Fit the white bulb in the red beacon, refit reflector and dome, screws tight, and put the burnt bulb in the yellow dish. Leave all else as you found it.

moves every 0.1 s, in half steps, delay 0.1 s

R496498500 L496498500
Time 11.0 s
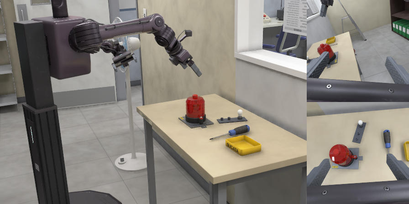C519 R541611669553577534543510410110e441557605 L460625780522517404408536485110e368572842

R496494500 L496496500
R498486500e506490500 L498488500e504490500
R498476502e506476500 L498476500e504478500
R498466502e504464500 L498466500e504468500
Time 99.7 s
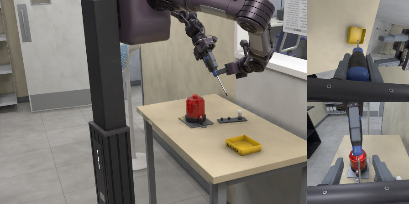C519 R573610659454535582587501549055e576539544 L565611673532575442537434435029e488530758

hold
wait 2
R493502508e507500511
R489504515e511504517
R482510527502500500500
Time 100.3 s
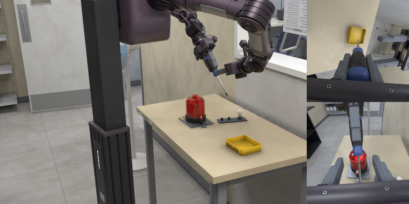C519 R573611660454535582587501549055e576539545 L565611673532575442537434435029e488530758

R475514534
R475514538
R477512536
R480510529
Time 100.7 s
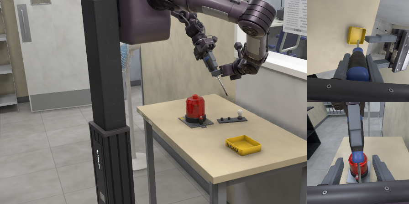C519 R568614669453534582587500549055e579544551 L565611673532575442537434435029e488530758

R487506519
R493502508
hold
R496500498500500500460
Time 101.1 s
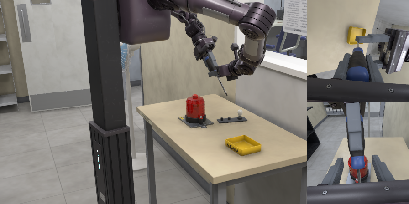C519 R566615671454534582587500549055e579545553 L565611673532575442537434435029e488530758

R496500500500500500460
R498498500500500500460
R498498500500500500460
R498498500500500500461
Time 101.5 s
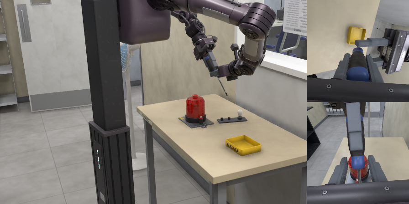C519 R566615671454534582587500549032e579546553 L565611673532575442537434435029e488530758

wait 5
L498498500500500498526
hold
hold
hold
hold
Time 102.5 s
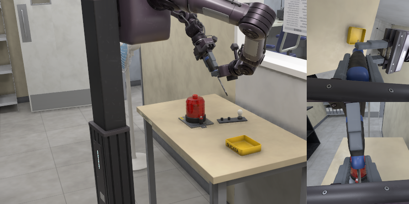C519 R566615671454534582587500549026e579545553 L565611673532575442537433435029e488530758

hold
hold
hold
R500504496 L496496502
R503512488 L494492506
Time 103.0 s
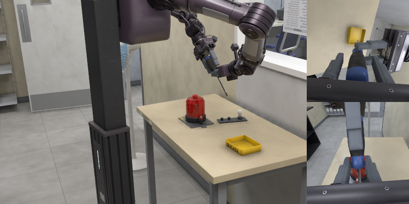C519 R566615671454534582587501549026e579546553 L565611673533574442537433435055e488530758

R510528479494504500500 L491482513
R519548465486510503500 L486472521
R523560462475518506500 L482464525
R523564466461530509500 L480462527
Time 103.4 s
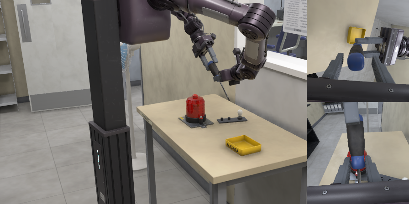C519 R569622667456537582589504546026e579546552 L564607676533574442537433435055e484528759

R518562473455538511500 L480470527504502498500
R515556481455542509500 L478488524510502497500
R515554485457544509500 L476504522514502495500
R515552485459546507500 L472516524521502492500
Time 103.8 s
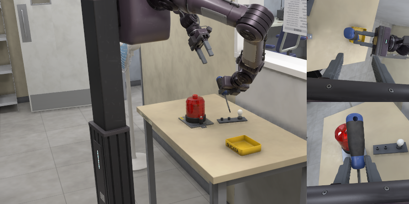C519 R574636661474560576596521516026e577547550 L560601682533576444535435433055e477524761

R513550487464550505500e507512519 L470524524523502490500
R511550487466552503500 L468526522525502492500
R513550487468554502500 L466530520527504492500
R511552489470554500500 L470530520527504492500
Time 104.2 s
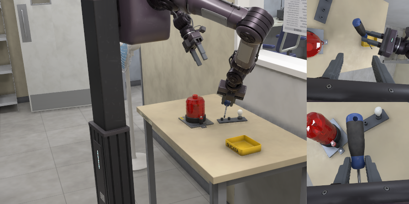C519 R578649657499581559591524467026e578551554 L553607688538583459530447420055e472524762

R511552489474556498500 L470532520525504494500
R511552489476558494500 L472534520525504494500e502502498
R509556489479558492500 L473534518527504494500
R509558491481556491500 L473534518527504494500
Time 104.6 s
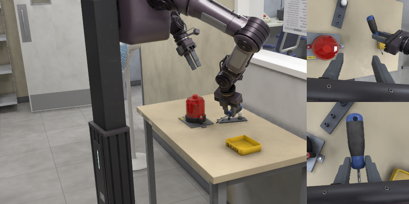C519 R580662655522590537568512428026e577562564 L547614692542587475525462411055e471525762

R505556490485548489500 L473536518526504496500
R503550492491538489500 L475538518526504496500
R502542494494524494500 L479538516526504496500
R500534496 L479540516526504498500
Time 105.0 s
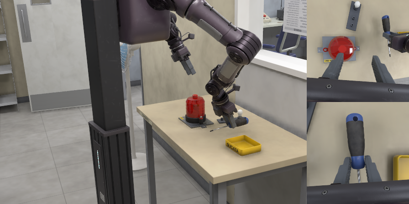C519 R582674654538591517541500409026e572572573 L541623697544589491521481404055e473529761

R498528498 L485540515524504498500
R500524498 L491536511520502498500
R500514498500500500529 L495528508514502499500
R498506500 L502520504510502501500
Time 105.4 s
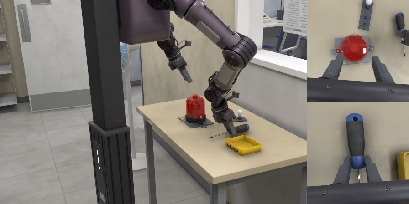C519 R582680653539591516539500408026e572573575 L539631700545589504518496402055e477532760

L500512502
L500504500
hold
hold
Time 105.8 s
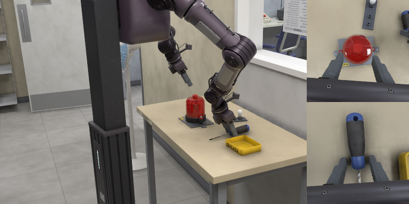C519 R582681653539591516539499408050e571574576 L540634701545589508517500402055e480534759

R498498498
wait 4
R500498498 L498498498
hold
hold
L498500498
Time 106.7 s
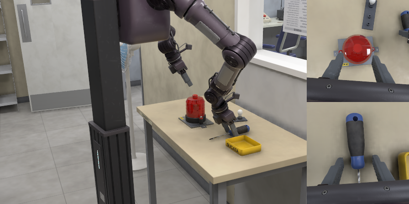C519 R582681653538591516539499408055e571573576 L540634700545589508517500402055e480534759

hold
L500500498
L504510498
L510522501502500498500
L518534503
L522544504500500498500
